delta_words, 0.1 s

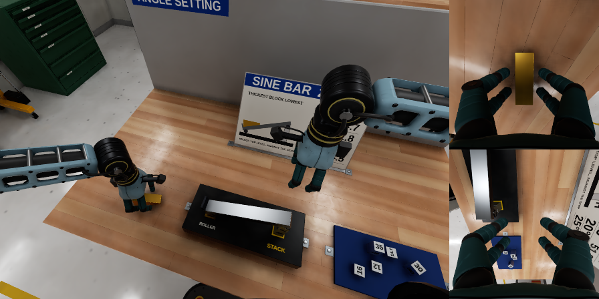R 179 414 241, 1 100 0, 29 0 96, 50, tips 18 -33 131, 19 33 131, -19 33 131, -19 -33 131. L -246 593 258, 0 100 0, 5 0 -100, 44, tips 19 30 131, 19 -30 131, -19 -30 131, -19 30 131. Base. Camera 1514, 0 80 60, 100 0 0

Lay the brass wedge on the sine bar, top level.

R right 15 up 6 away 6 tipleft 1 open 1t500500500i500501500m500500500r500500500 L right 0 open 1t500501500i500500500m500500500r500500500 B500500500
